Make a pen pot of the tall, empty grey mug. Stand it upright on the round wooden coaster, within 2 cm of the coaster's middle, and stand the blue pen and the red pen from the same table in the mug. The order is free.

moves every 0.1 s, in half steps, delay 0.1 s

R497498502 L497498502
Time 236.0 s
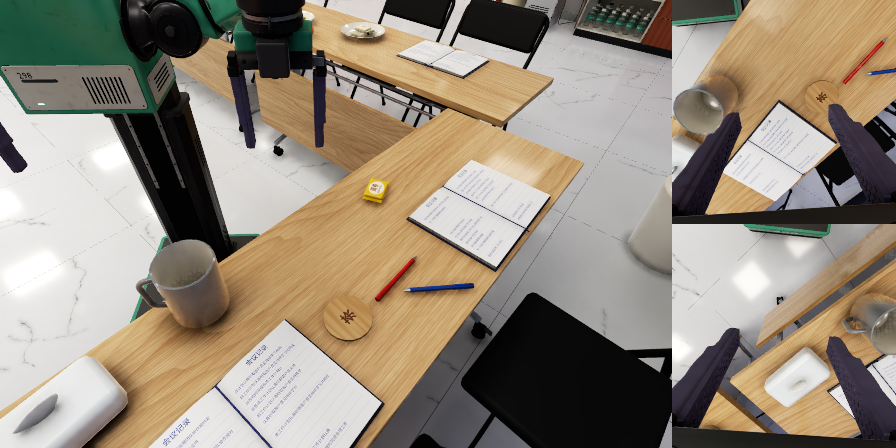C546 R387576342500600500600500506080e319529365 L484572353500600500600500505080e487531425

L500498503
L510502503498500501500
L526510501497500502500
L542518500495500506500e509520506
L556528502495502506500e510528507
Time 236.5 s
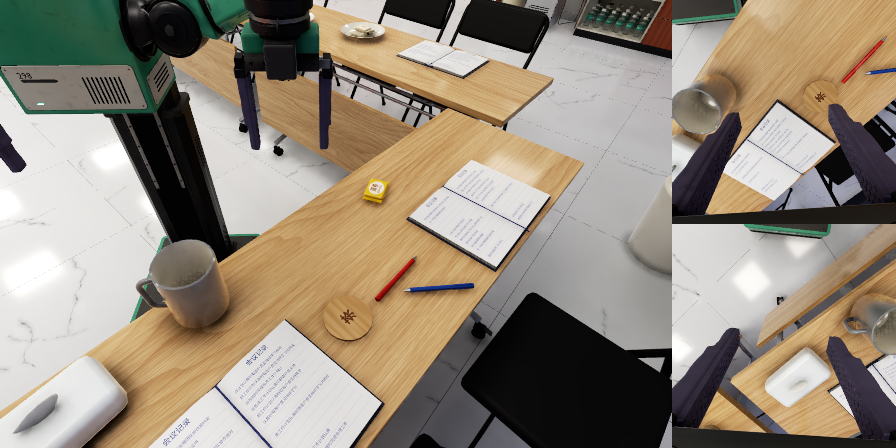C546 R386576342500600500600500506080e319529365 L486573353499600499600501505080e488533426

L566542502495504506500e513540505
L571558503495506506500e516552501
L573572502495510506500e515558497
R498500501 L567586501498514504500e512560489
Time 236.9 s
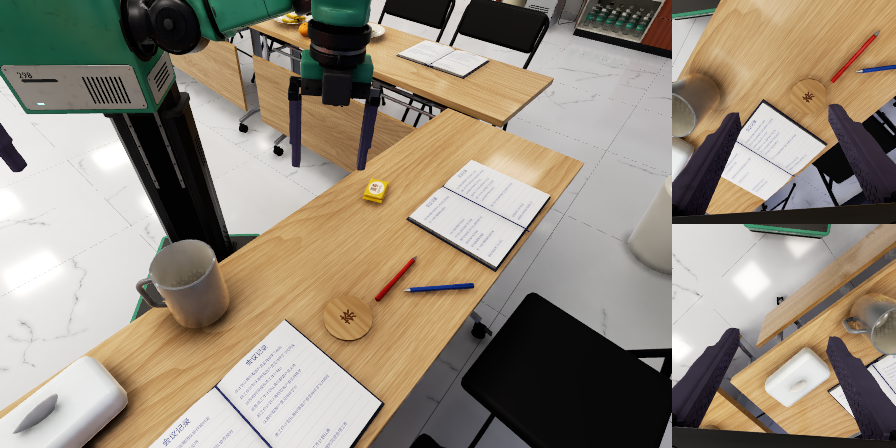C546 R386576342500600500600500506080e319529365 L501582353492600495600508503080e491542427

L558598498501520502500e511562477
L545604495504526499500e505562469
L535604490506532495500e502560462
L526598484509536491500e498556452
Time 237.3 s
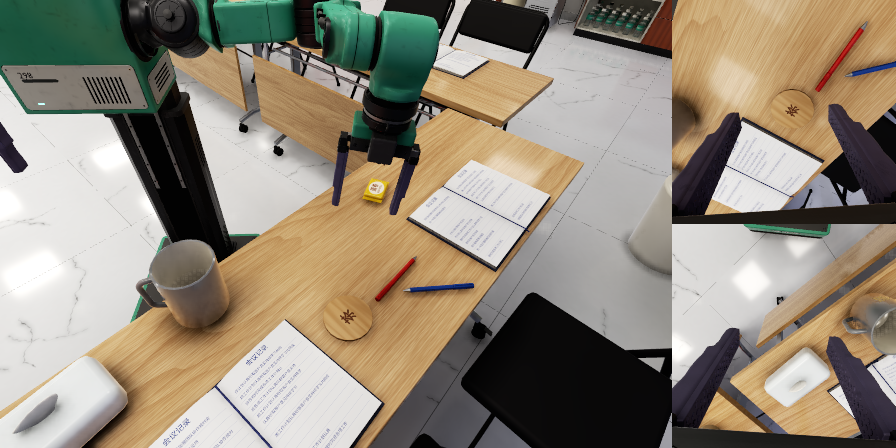C546 R387576342500600500600500506080e319529365 L515606352488599498598511485080e493558420

L518584480511540487500e493542449
L514566475511542485500e489530447
L513550473513542483500e486518446
L513534473512540482500e485514449
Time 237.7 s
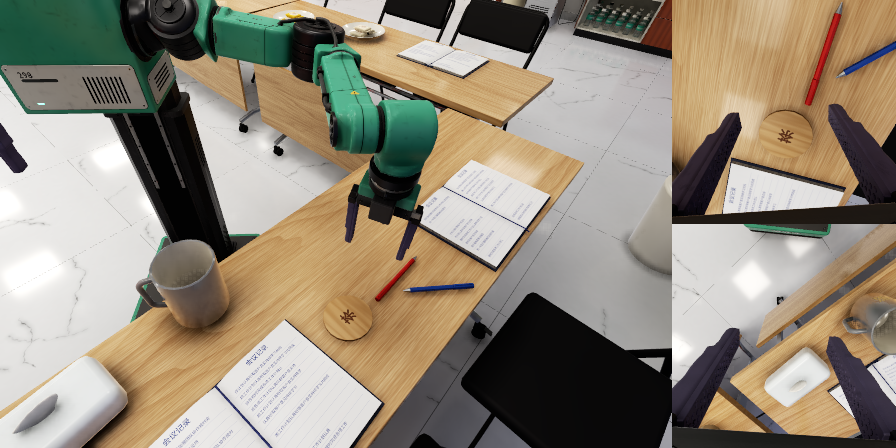C546 R387576342500600500600500506080e319529365 L519623347497600509590507458080e491565409

L511518475510534483500e486508456
L510510480507528485500e490502465
L509502486506520488500
L504498492504512492500
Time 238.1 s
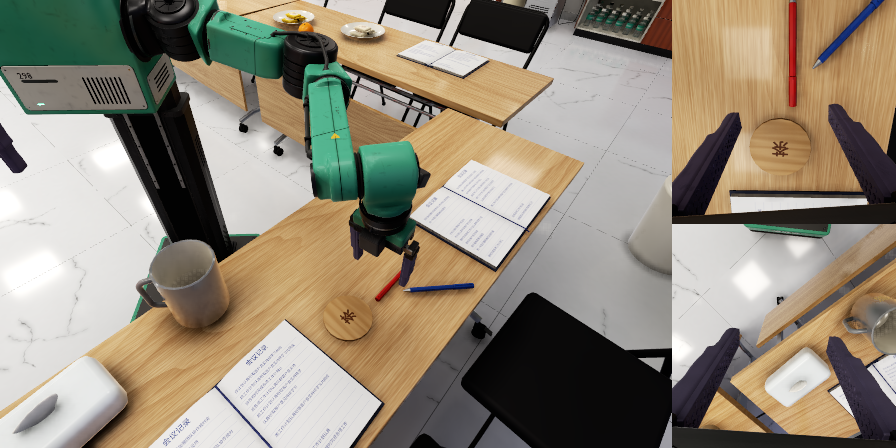C546 R387576342500600500600500506080e319529365 L521627342509598515579502439080e489566403

L500498497
hold
hold
hold
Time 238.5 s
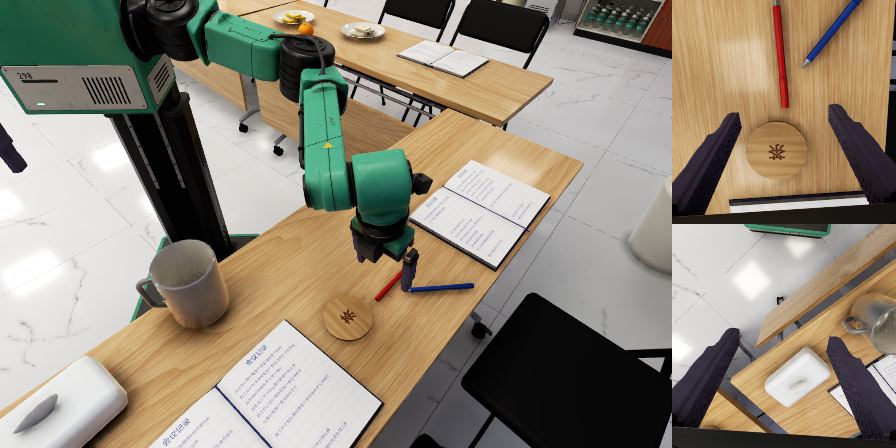C546 R387576342500600500600500506080e319529365 L522627341513598516576500435080e488566401

hold
L497496502
L495494503
hold
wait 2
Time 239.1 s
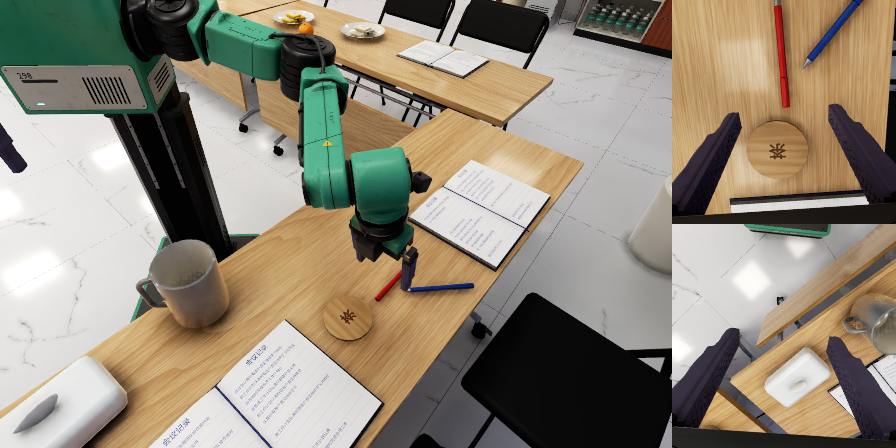C546 R387576342500600500600500506080e319529365 L522627341513598516576500435080e488566402

L498526504499500498460
L499552506499500498460
L502566506500502500460
L502566506500502500460
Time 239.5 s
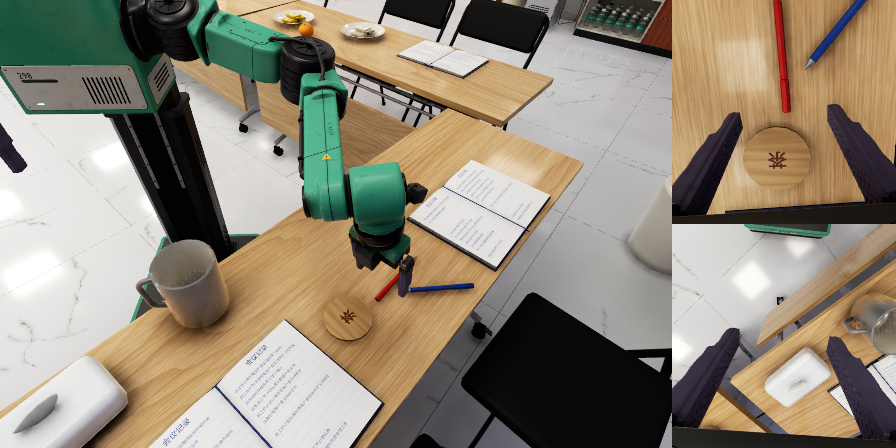C546 R387576342500600500600500506080e319529365 L522635341514598516576500435062e488567402

L502556506499500498489
L499542506
L498526504
L500514503
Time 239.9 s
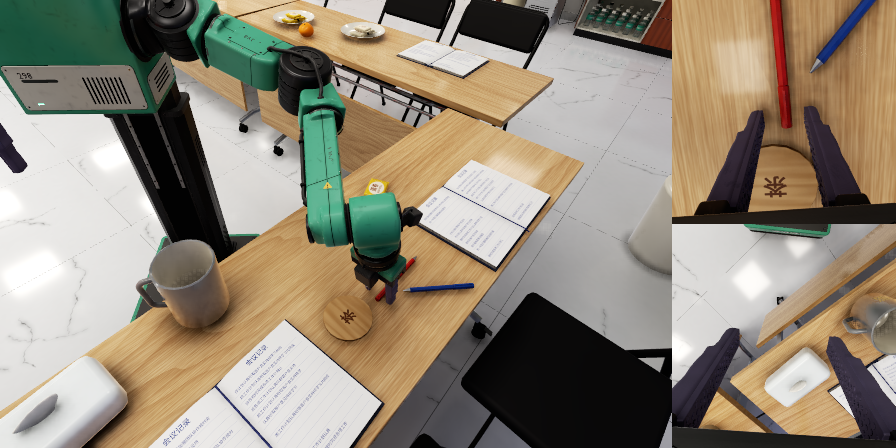C546 R387576342500600500600500506080e319529365 L523647342514598516576500435036e487572401

hold
L497500502
hold
hold
L498496501500500500464
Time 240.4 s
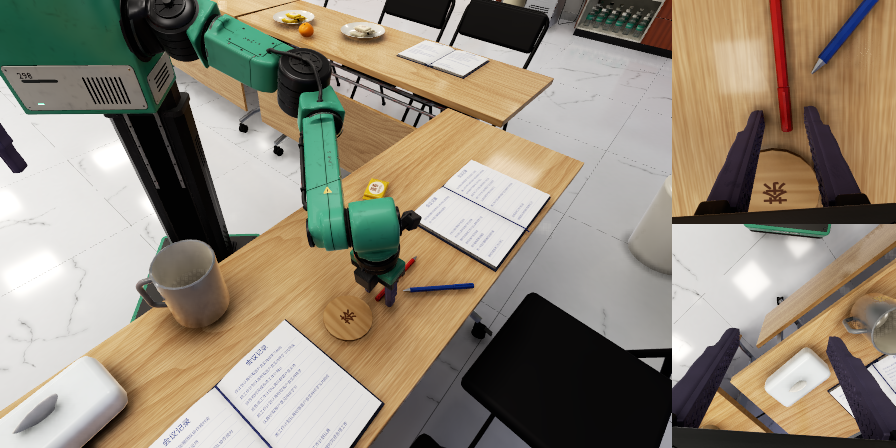C546 R387576342500600500600500506080e319529365 L523648342514598516576499435036e486572400

hold
hold
hold
L498498504
